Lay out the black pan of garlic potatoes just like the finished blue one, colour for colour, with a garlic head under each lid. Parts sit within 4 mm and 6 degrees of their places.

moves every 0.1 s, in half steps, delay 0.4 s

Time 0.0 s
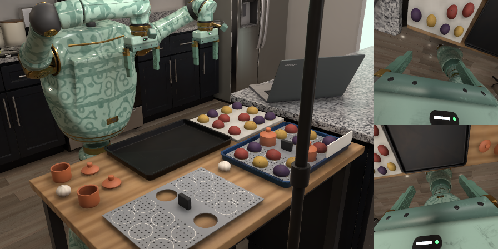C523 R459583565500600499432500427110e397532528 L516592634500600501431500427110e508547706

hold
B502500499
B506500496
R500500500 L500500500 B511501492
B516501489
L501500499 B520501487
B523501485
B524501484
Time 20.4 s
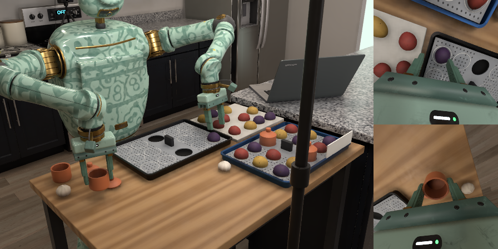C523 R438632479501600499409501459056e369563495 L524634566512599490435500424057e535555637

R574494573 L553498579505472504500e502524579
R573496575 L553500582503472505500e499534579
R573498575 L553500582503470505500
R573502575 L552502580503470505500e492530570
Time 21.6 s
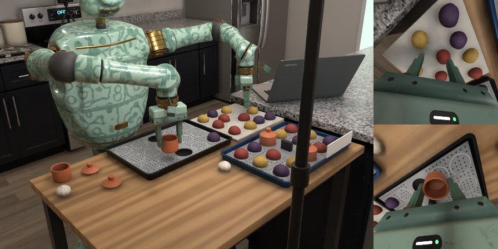C523 R485632526500600499409500459056e416563510 L558634615502600499492499400057e532568683

R503506503
hold
L499500502
R500500500 L499502502
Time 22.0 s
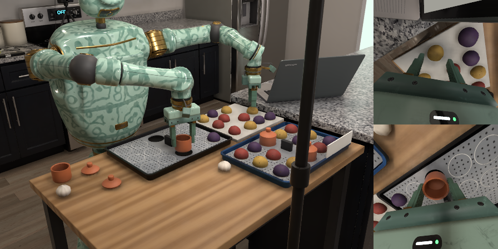C523 R493637534500600499409500459056e424567516 L564637623500600500502500400057e530571688

R499510502 L500518500
R497522500 L500536500503500500500
R497524500 L500540500
R500520500 L500532500
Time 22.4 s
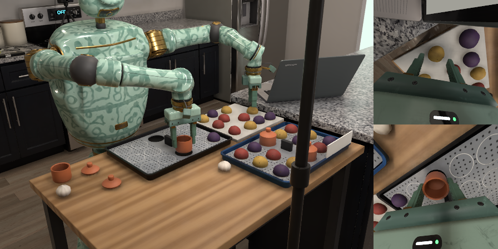C523 R493637533500600500409500459056e424567516 L564637623500600500503500400057e530571688

R499510502 L500518500
hold
hold
hold
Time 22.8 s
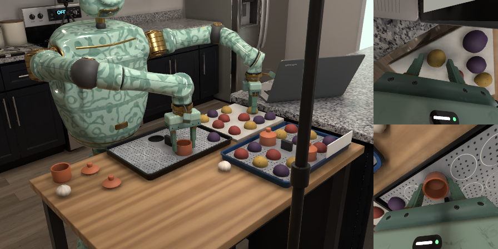C523 R493642533500600500409500459056e424570516 L564645623500600501503501400057e531572686

R500500500500500500511 L497498500500500500487
hold
hold
hold
L500500500500500500497
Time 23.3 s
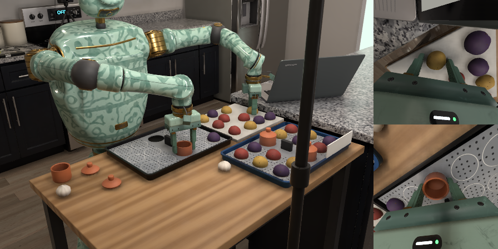C523 R493642533501600500409500459061e424570516 L564646623500600501503501400051e531572685

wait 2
R500476500500500500505 L496484499
R497450500 L492470493498502499500
R489430498 L479458482498504499500
R477426493 L464456471500504500500
R446452482500498500500 L452462458500506500500
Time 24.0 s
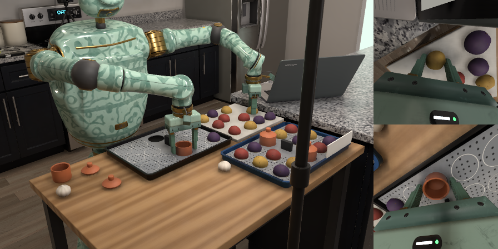C523 R493642533500600500409500459067e424569516 L564646623500600501503501400046e531572686

R414486470 L443472450500508500500
R396502464502496501500 L438478446502508501500
R393504464502496501500 L437484445500508500500
R394504466 L438490446499510502500
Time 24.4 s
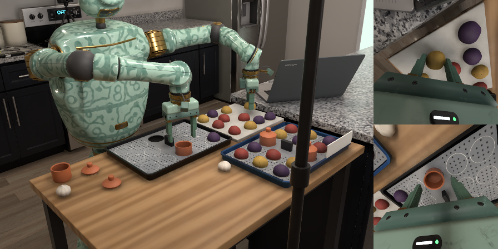C523 R489628532501600499409500459072e418560512 L559637619501600500500500400046e532570685

R396504467502498501500 L438494446499510502500
R394506466502496501500 L437498445500508500500
R394506463500496503500 L437500445500508500500
R396506464499496502500 L437502445499508502500
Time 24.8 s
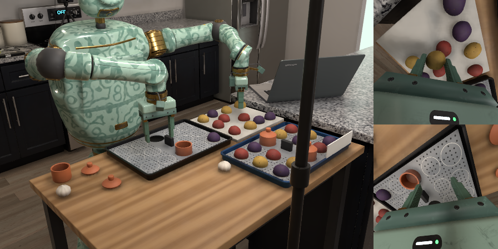C523 R468628525501600499410501457072e398558501 L546633607501600501494501400046e534566677

R394506466 L438504446499510502500
R394506466500496503500 L438504446500510500500
R394508466 L438506446500508500500
R394510466502498501500 L438510446499508502500
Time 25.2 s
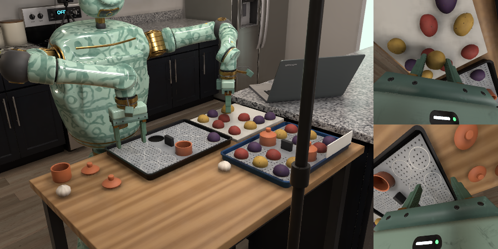C523 R446629517501600500411501455072e375558496 L532633596501600501487501401046e537563665

R396510467500496500500 L438512446499508502500
R399510467499496502500 L443512453500508500500
R404512469 L451514459500508500500
R423516475500498503500 L464516468
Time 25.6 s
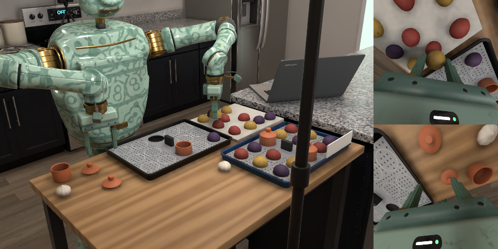C523 R424631510501600500412501453072e350561497 L519635584501600502481502402046e538561649

R446518482 L474516478497504500500
R471512491 L486510488
hold
hold
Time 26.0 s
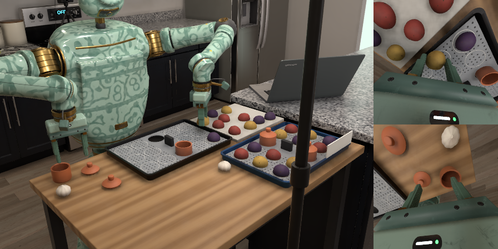C523 R403633503501600500413501451072e330567505 L508638574501600502475502403046e536561635

hold
hold
R498518499 L502510501
R497536500 L502520501502498501500
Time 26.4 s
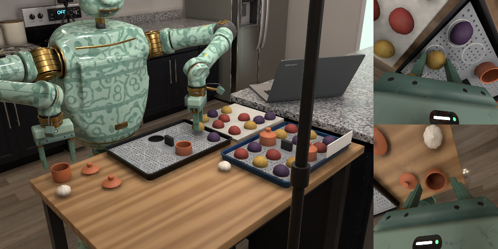C523 R398635502501600500413501450072e326569507 L505640572501600501474501403046e536562633

R500540500 L502524501
R500532500 L500520500
R500518503
L499502502
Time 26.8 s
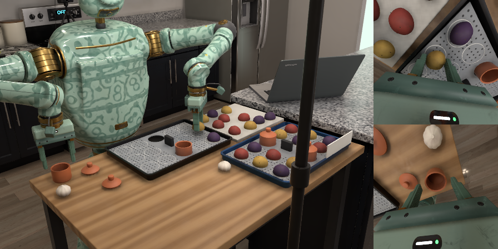C523 R398638501500600500413500450072e327570507 L505641572501600501474501403046e536563633

hold
hold
R500498500500500500480 L500498500500500500507
hold
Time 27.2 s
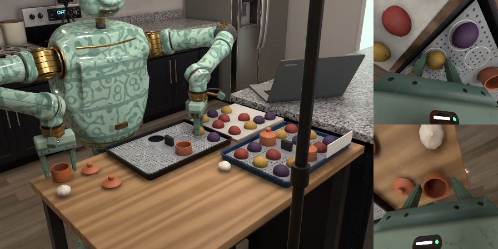C523 R398644501500600500413500450072e328571506 L505645572500600502475502403046e536565633

hold
L499500502
hold
hold
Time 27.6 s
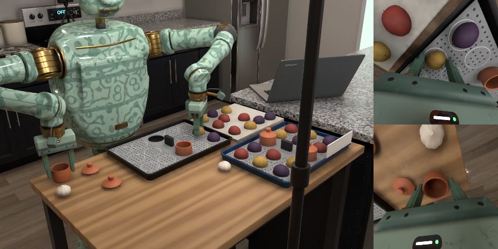C523 R398643501500600500413500450057e328571506 L505645572500600502475502403053e536565633

hold
R500478503 L502488501
R506458508 L502476501
R526446525 L505466507500502500500
R550446544 L509462514500506500500
R568456559 L520462526500510500500
R574470568 L531466538500514500500
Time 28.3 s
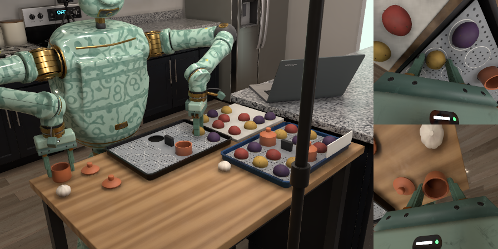C523 R398642501500600500413500450057e328571506 L505644572500600502475502403053e536564633

R577482573 L537474546500516500500
R578490571 L539482550500518500500
R580496573 L540490551501518498500
R580500573 L542496553501518498500
